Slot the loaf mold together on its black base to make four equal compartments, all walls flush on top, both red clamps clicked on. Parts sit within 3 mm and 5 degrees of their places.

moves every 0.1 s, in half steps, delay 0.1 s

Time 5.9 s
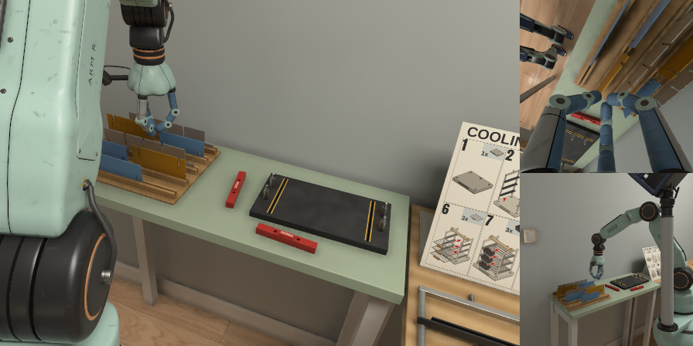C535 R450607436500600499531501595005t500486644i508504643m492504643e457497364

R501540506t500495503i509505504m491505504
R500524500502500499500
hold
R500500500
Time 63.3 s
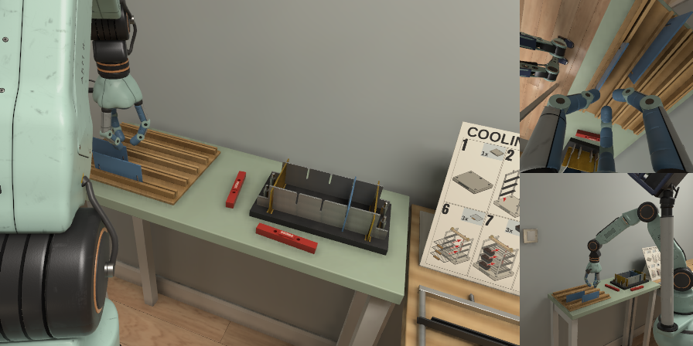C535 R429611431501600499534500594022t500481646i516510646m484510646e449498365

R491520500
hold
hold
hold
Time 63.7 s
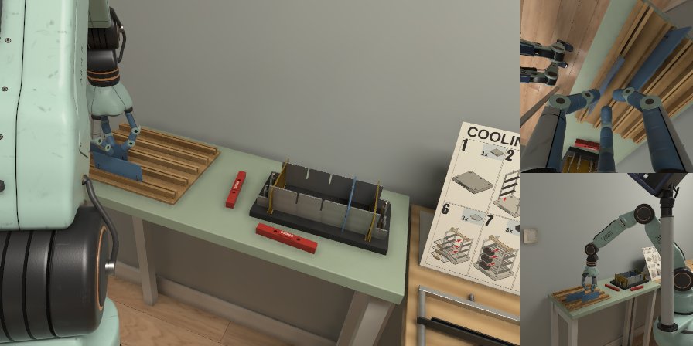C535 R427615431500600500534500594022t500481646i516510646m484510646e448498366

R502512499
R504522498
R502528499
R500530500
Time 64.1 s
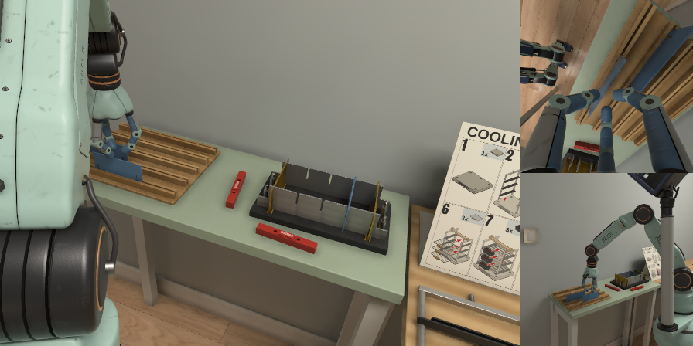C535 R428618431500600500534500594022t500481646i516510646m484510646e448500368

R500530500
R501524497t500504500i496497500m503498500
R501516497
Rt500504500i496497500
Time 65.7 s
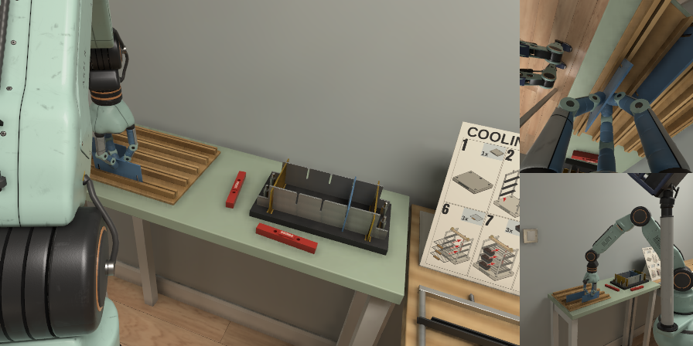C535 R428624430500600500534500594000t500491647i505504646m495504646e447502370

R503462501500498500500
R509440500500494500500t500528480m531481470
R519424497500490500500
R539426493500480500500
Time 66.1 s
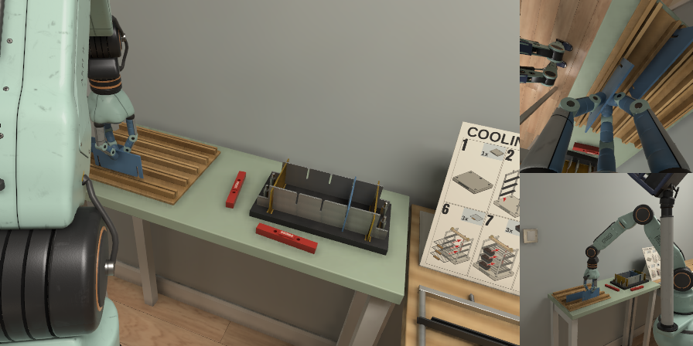C535 R429614430500600500531500595000t500491646i504504646m495504646e449497363

R559438492500470500500
R574454491499466498500
R580470490499466498500
R583482491497464499500
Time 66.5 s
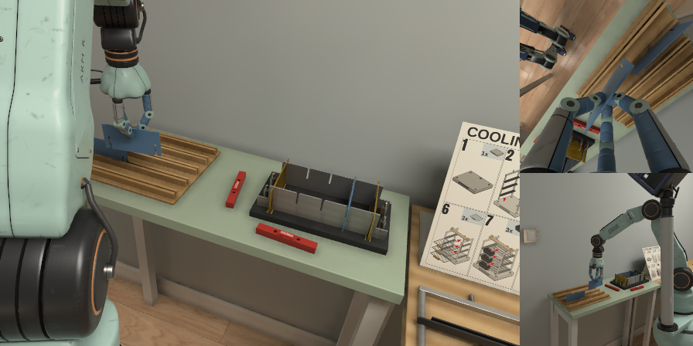C535 R443602429500600500509500600000t500491646i504504646m495504646e456491356

R583490491499464498500
R587496489499464498500
R587498489499464498500
R587498489500464500500
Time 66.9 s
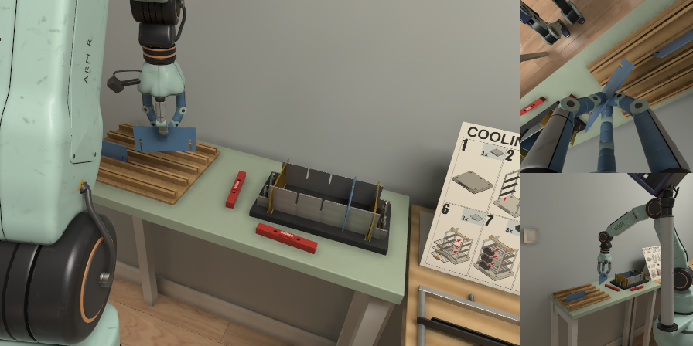C535 R462600426500600500482500598000t500491646i504504646m495504646e461490353

R587500489500464500500
R588500489499464498500
R587500489501464497500
R588500491501464497500
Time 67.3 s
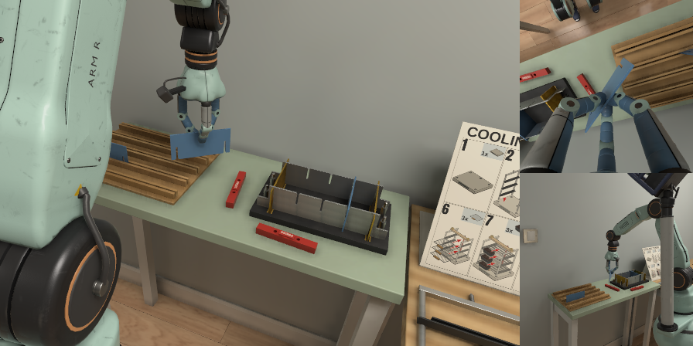C535 R481600424499600500456500590000t500491646i504504646m495504646e466491352

R587500489499464498500
R587500489499464498500
R587500489499464498500
R587500489499464498500
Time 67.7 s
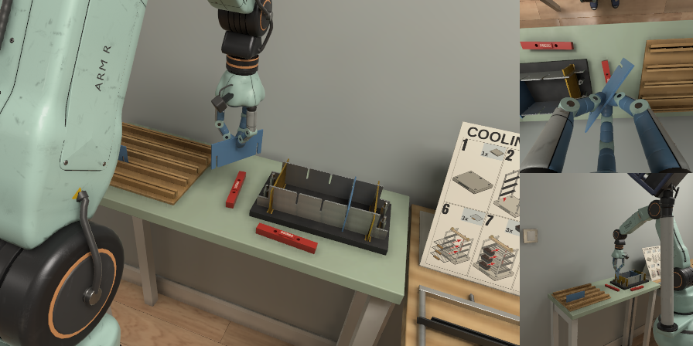C535 R500600422499600500433499574000t500491646i504504646m495504646e472492354

R587500489499464498500
R585500490501466497500
R587500489501464497500
R588502489499464498500
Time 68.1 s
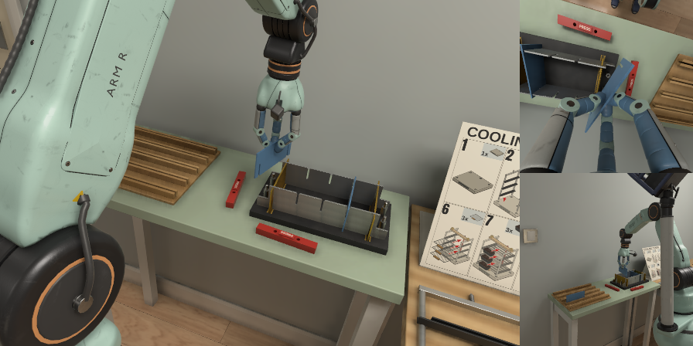C535 R519600420499600500416500554000t500491646i504504646m495504646e479496356

R591506489499466498500
R591512489499474498500
R582516489500484500500
R557522493502492499500
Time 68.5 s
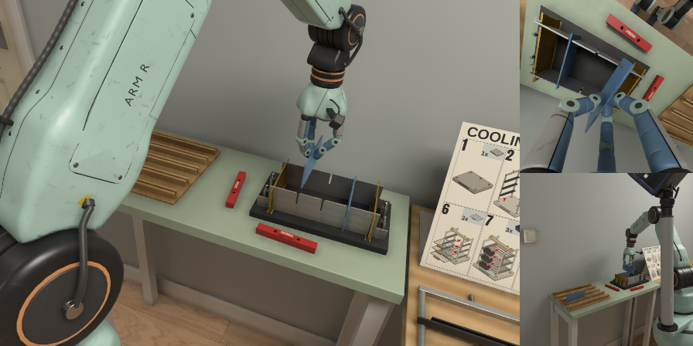C535 R539602417499600499406500534000t500491646i504504646m495504646e489502359

R529526496
R511516499
R502506499
hold
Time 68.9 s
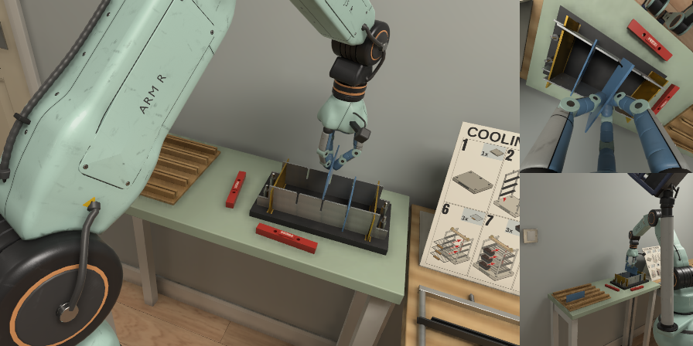C535 R545606416500600500405500531000t500491646i504504646m495504646e492504360

hold
R498502501497498499500
R498506501495498498500
R497510499
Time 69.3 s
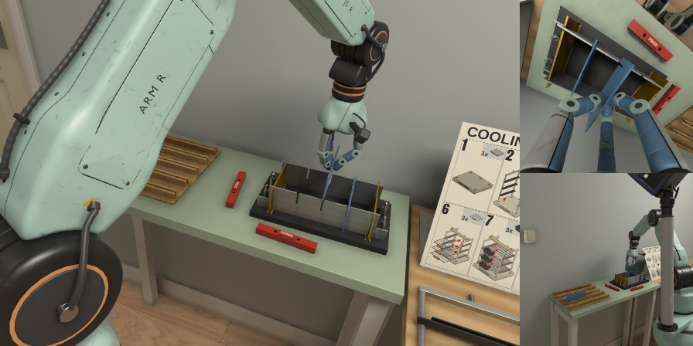C535 R545606416500600499405501531000t500491646i504504646m495504646e492504360

R499512498
R500518500
R500526500
R500530500
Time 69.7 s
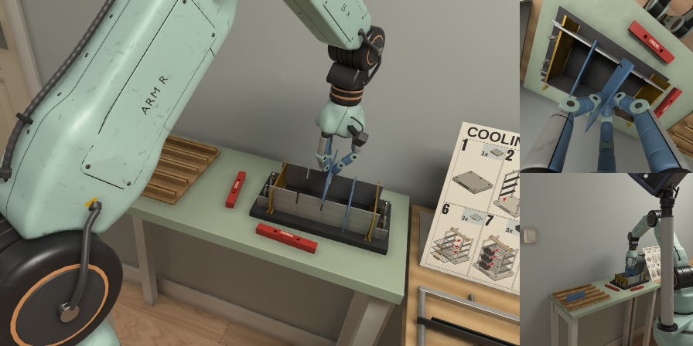C535 R545610416501600498405501531000t500491646i504504646m495504646e493506362

R500530500
R500524500
R500520500
R500512500
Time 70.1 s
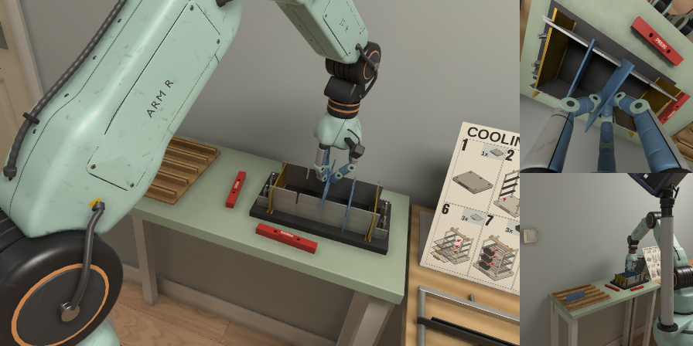C535 R545616416501600498405501531000t500491646i504504646m495504646e494508363

hold
hold
R500506500
R500516500
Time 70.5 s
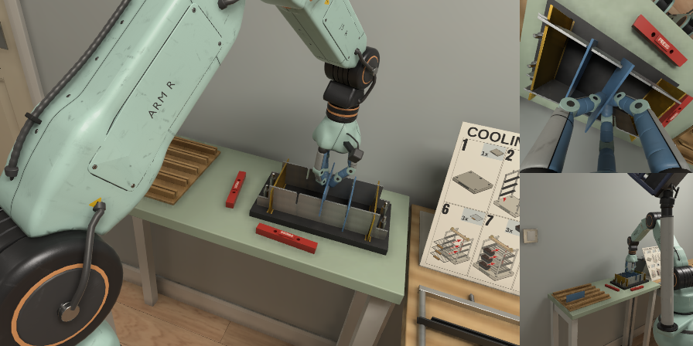C535 R545617416501600498405501531000t500491646i504504646m495504646e495508364

R500520500
R500520500
R500518500
R500514500
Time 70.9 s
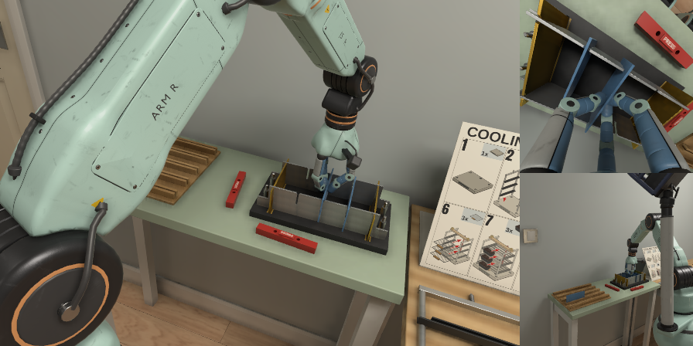C535 R545622416501600498405501531000t500491646i504504646m495504646e496510365

R500508500
hold
Ri468480469
hold
Rt500522486i474484478m525485479
R501500502t500508496i490494494m509494494
Rt500499500i501500500m499500500
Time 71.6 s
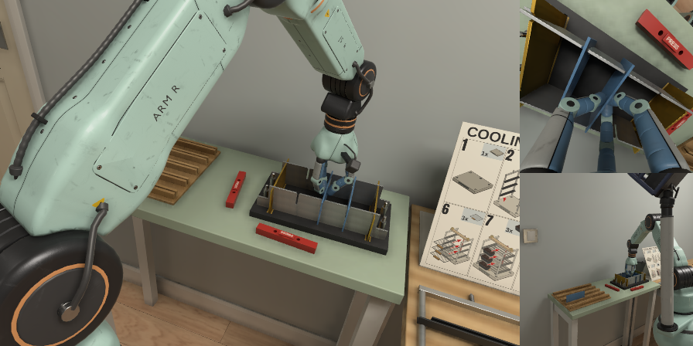C535 R545623416501600498405501531000t500491646i505504646m494504646e496510365

R500500500t500497500i503501500m498501500
Rt500496500i504502500m496502500
Rt500490499i509504500m492504500
Ri510504500m491504500
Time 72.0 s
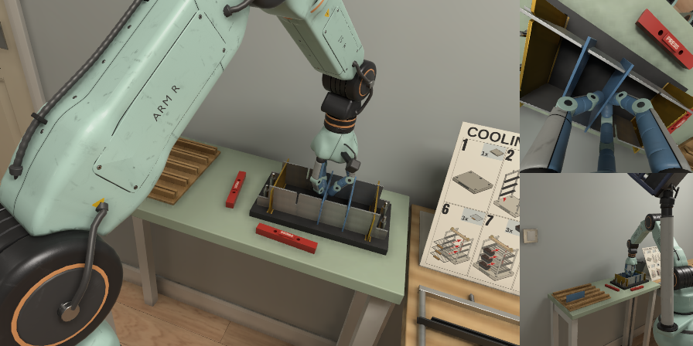C535 R545623416501600498405501531007t500487647i508506646m491506646e496510365

Rt500496500i507503500m494503500
R500496500
R496480502
R492462502
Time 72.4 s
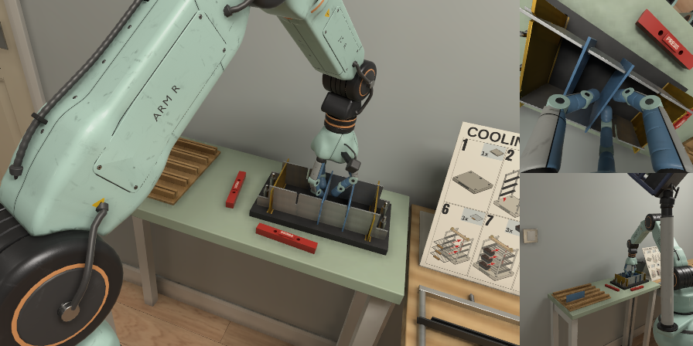C535 R545622416501600498405501531022t500481647i516510646m484510646e495509365

R478448505500504500500
R458440510501510502500
R435458518501520502500
R413478522500530500500
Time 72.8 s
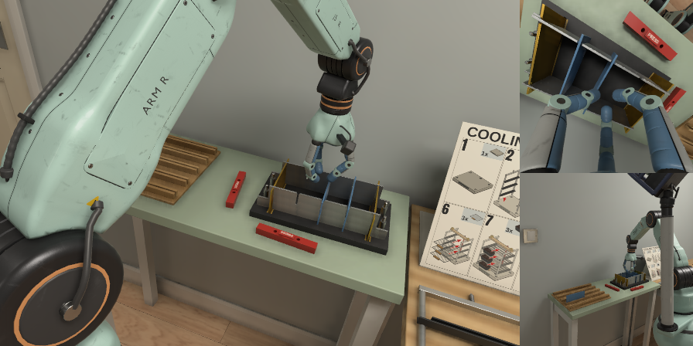C535 R538610418500600499407501536022t500481647i516510646m484510646e488503361

R403492525500536500500
R409498524501536502500
R411502523501536502500
R406502523501536502500
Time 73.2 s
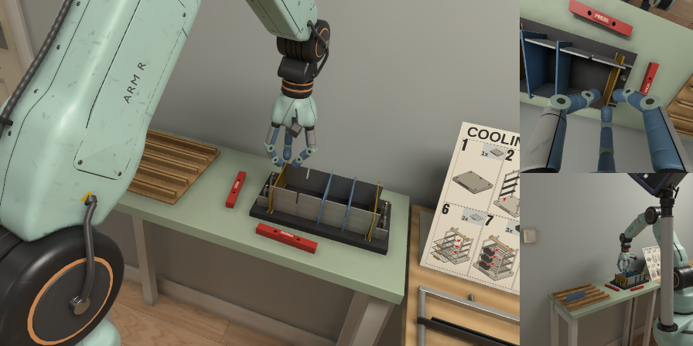C535 R517609423500600499419501559022t500481647i516510646m484510646e479499361

R407500525501536502500
R409498524501536502500
R406500523501536502500
R409500524501536502500
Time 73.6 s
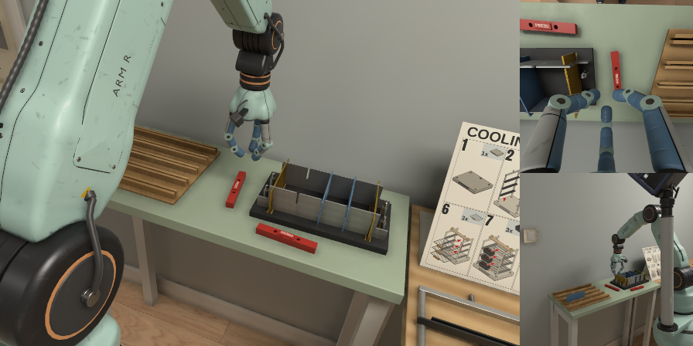C535 R497609428500600499439501579022t500481647i516510646m484510646e472497362

R407500525501536502500
R409500524501536502500
R408500522501536502500
R408500522501536502500
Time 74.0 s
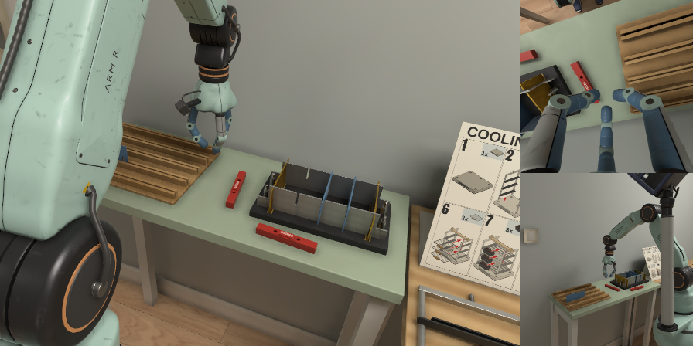C535 R476609434500600499463501593022t500481647i516510646m484510646e465497363

R409500524501536502500
R411500523501536502500
R408502522501536502500
R409500524501536502500
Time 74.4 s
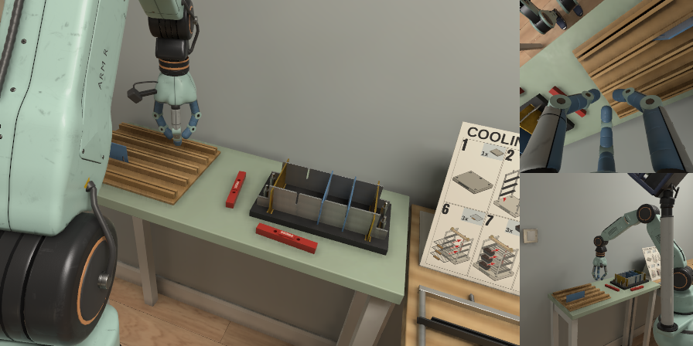C535 R456609439500600500490500599022t500481647i516510646m484510646e458499367

R407500525501536502500
R407500525500536500500
R404500524500536500500
R403504525501534502500
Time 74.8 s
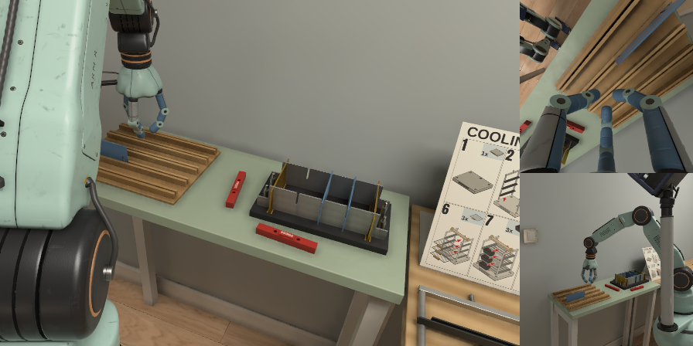C535 R436609444501600500517500598022t500481647i516510646m484510646e449503372

R406510523501526502500
R417518522501516502500
R445526515
R474528506
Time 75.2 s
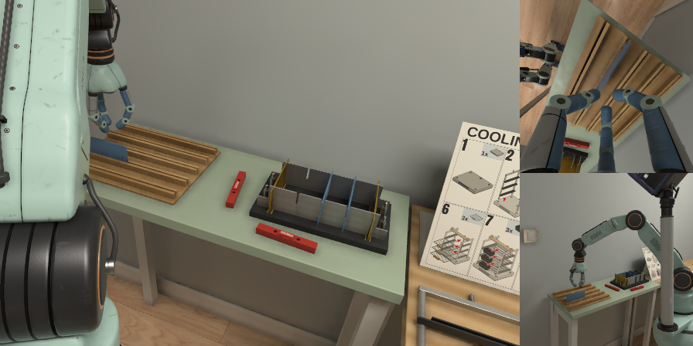C535 R416612449500600500534500594022t500481647i516510646m484510646e441509377

R492518502
hold
hold
R500500500
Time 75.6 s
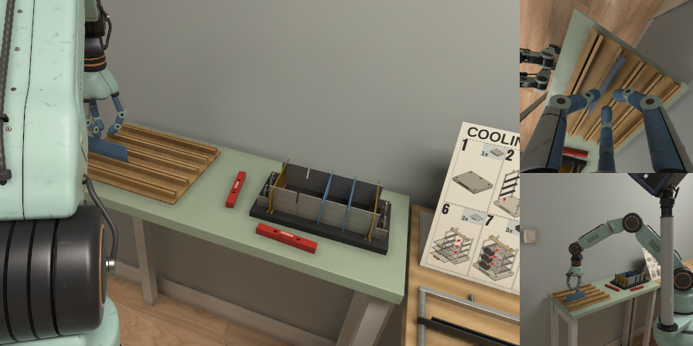C535 R414615450500600500534500594022t500481647i516510646m484510646e441510378

R500502500
R500512500
R500522500
R500526500
R500528500
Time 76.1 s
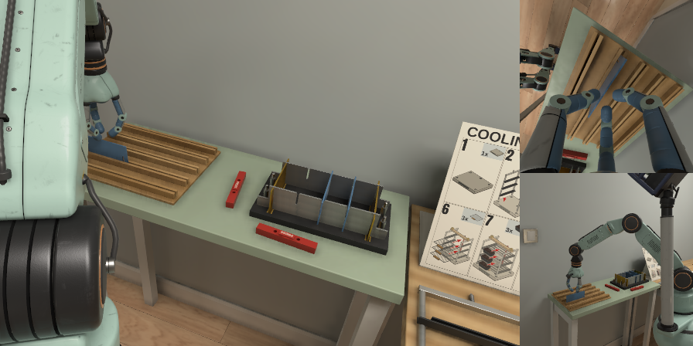C535 R414618450500600500534500594022t500481647i516510646m484510646e440512379

R500528500
R499526498t500505500i497498500m503498500
R499516498
R499506498t500505500i496498500m503498500
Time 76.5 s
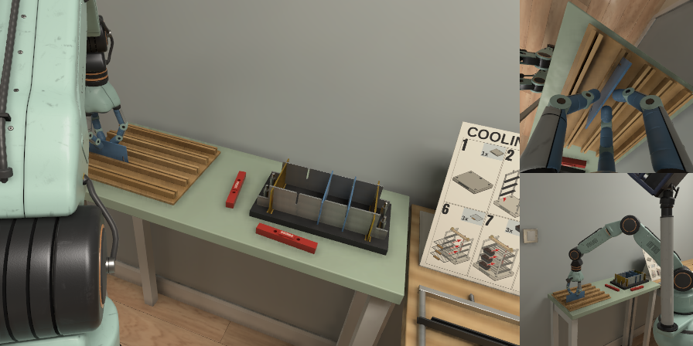C535 R414624449500600500534500594018t500483647i515509646m485509646e440514381

R501502497t500505500i496498500m504498500
Rt500505500i496498500m503498500
R500500500t500505500i496497500m504498500
Rt500505500i496497500m504498500
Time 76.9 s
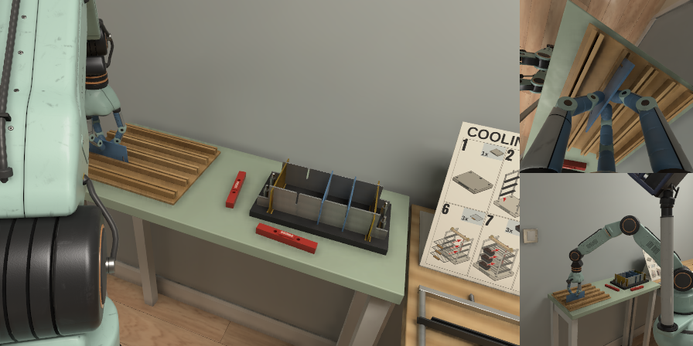C535 R414624449500600500534500594009t500489647i511507647m489507646e440514381

Rt500500499i500499500m504497500
Rt500499499m504497500
Rm505496499
Rt500502499i499499499m502498499
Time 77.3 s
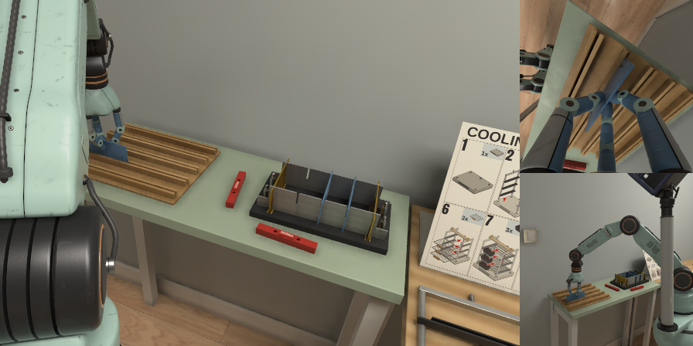C535 R414624449500600500534500594006t500488647i510506647m492505647e440514381

Rt500513494i485491491m513491491
Rt500523486i473485480m524485479
R500496500t500529479i469481471m531481469
R500482500t500528481i470482472
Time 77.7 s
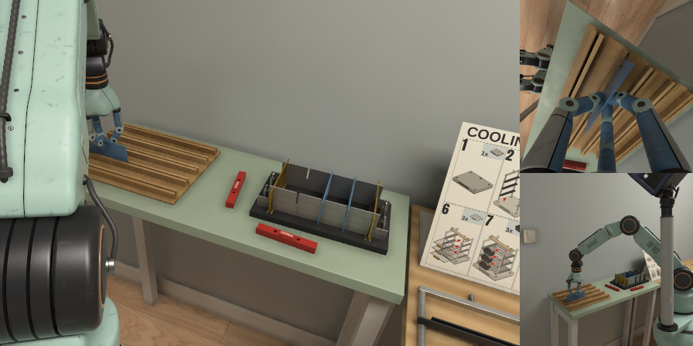C535 R414624449500600500534500594000t500491646i506504645m495504645e440514381

R502464499t500527481
R508440498500504500500
R518424495500510500500
R538424492500520500500
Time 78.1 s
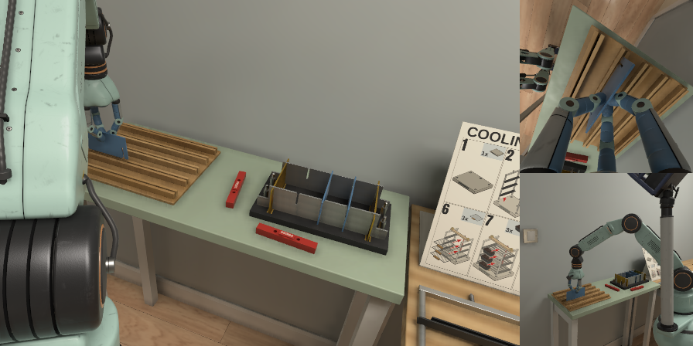C535 R415614449500600500536500593000t500492646i505504644m496504645e442508376

R560434485500528500500
R574452482500532500500
R584468480497536499500
R588482480497536499500
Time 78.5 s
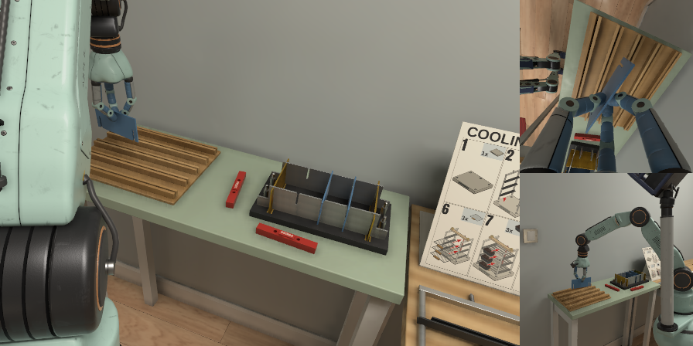C535 R429602445499600501555500583000t500492646i505504644m496504645e450500369

R588490480500534500500
R587496478500534500500
R590498479499536498500
R588500480499536498500
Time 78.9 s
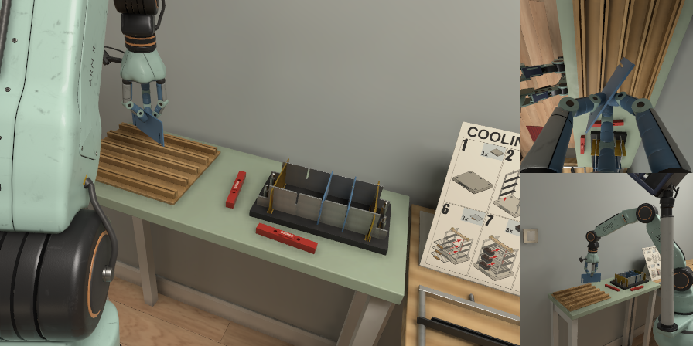C535 R449600441499600500575501566000t500492646i505504644m496504645e457496363

R588500480500534500500
R589500477500534500500
R590498479499536498500
R588498480499534498500
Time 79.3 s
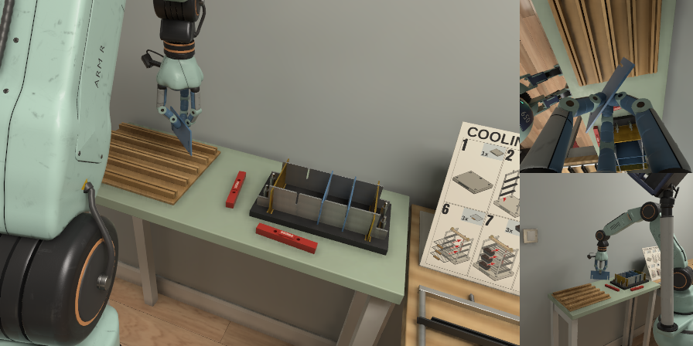C535 R469600436499600500590501543000t500492646i505504644m496504645e463495360

R587500478499534498500
R589500477499536498500
R590500479499536498500
R588500480500534500500
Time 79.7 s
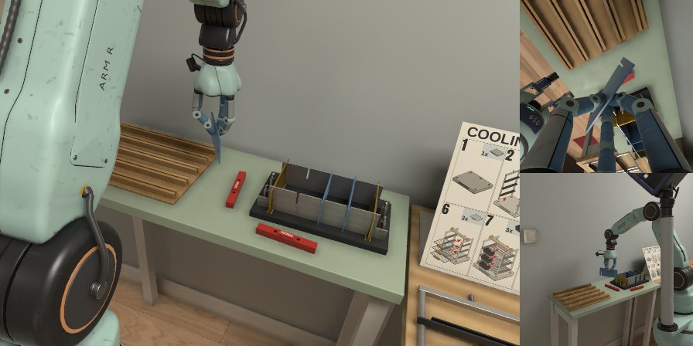C535 R488600431499600500598501517000t500492646i505504644m496504645e469494358

R590500479500534500500
R589500477501534497500
R589500477501536497500
R590502479499534498500
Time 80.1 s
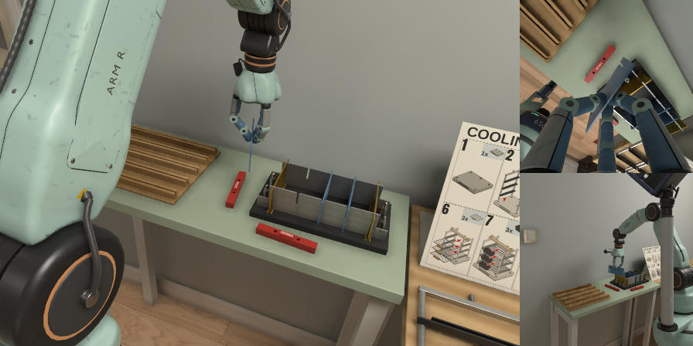C535 R508600426499600501600501491000t500492646i505504644m496504645e476496357

R592506478499532498500
R587512478499524498500
R579516480500514500500
R556522487500506500500
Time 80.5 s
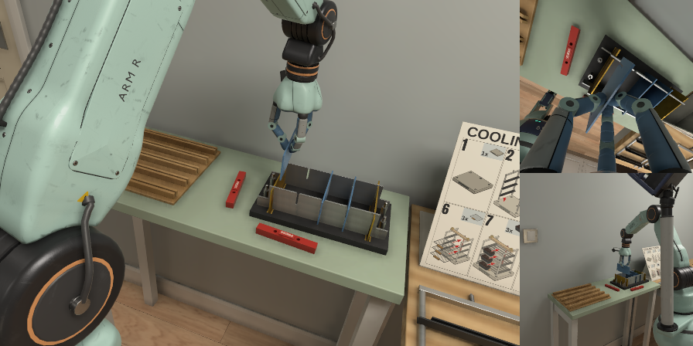C535 R527602421499600500595501470000t500492646i505504644m496504645e484499359

R530526493
R510516497
hold
hold
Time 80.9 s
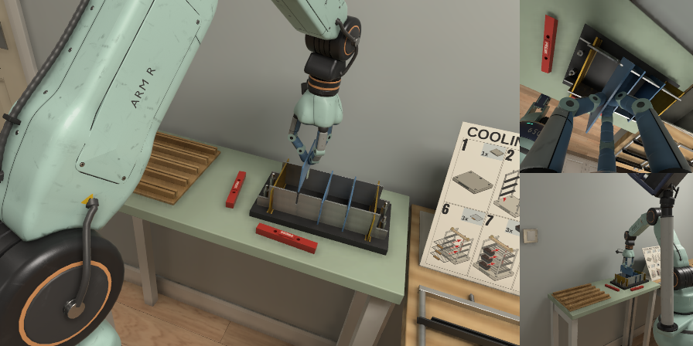C535 R533606420499600500595501469000t500492646i505504644m496504645e487501360

hold
R499504498
R499508498502502499500
R499510498
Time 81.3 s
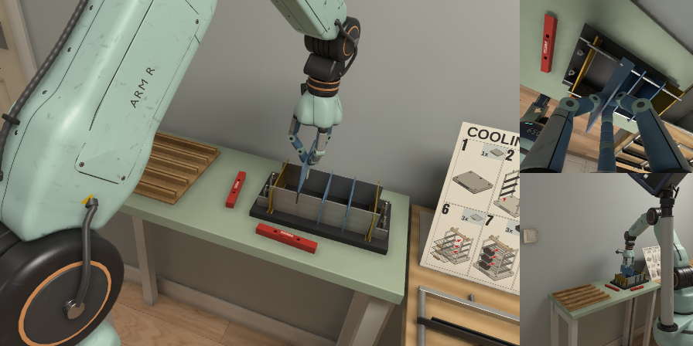C535 R533606420500600500595500468000t500492646i505504644m496504645e487501360

R499512498
R500520500
R500526500
R500528500
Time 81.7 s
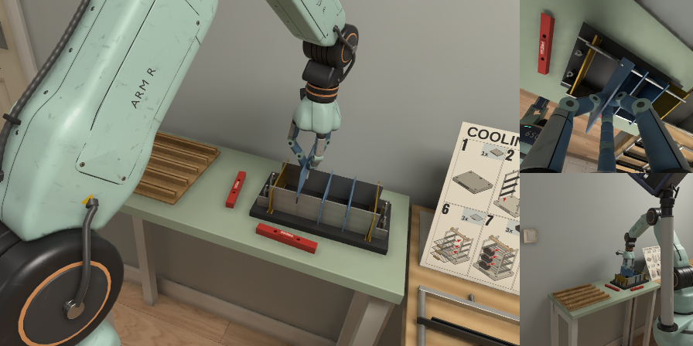C535 R533610420500600501595500468000t500492646i505504644m496504645e488502361

R500530500
R500526500
R498520501
R498510501
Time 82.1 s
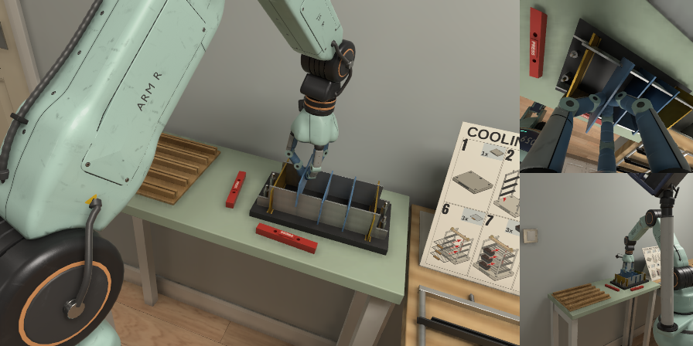C535 R533616420500600501595500468000t500492646i505504644m496504645e489504363

R500504500
hold
hold
R500508500
R500516500
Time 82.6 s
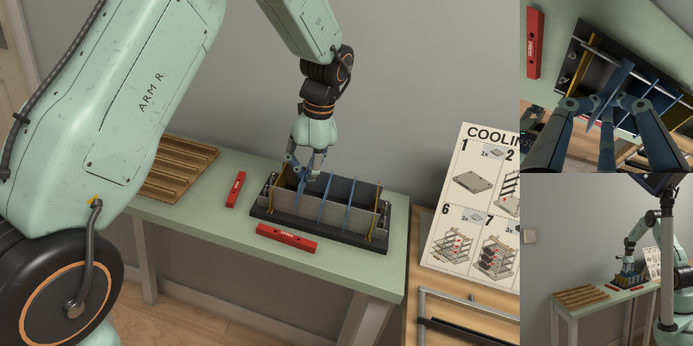C535 R533617420500600501595500468000t500492646i505504644m496504645e489505363

R500520500
R500520500
R500518500
R500514500
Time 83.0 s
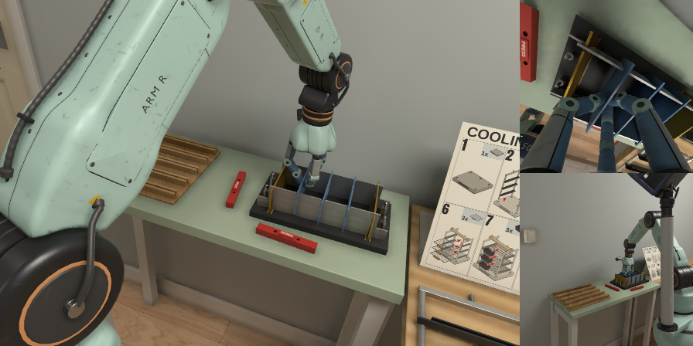C535 R533622420500600501595500468000t500492646i505504644m496504645e490507365

hold
R500502500
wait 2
R500500500t500514492i484490488m517489487
R500498500t500499500i499500500m501500500
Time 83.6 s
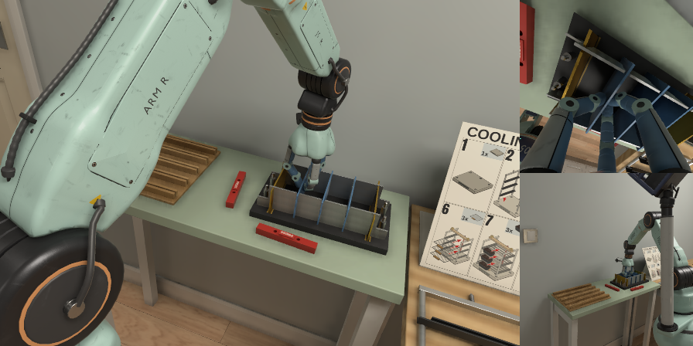C535 R533623420500600501595500468000t500492646i505504644m496504645e490507365

Rt500498500i502501500m498501500
Rt500497500i503502500m497502500
Rt500493500i506503500m492504500
Rt500491500i507503501m492504500
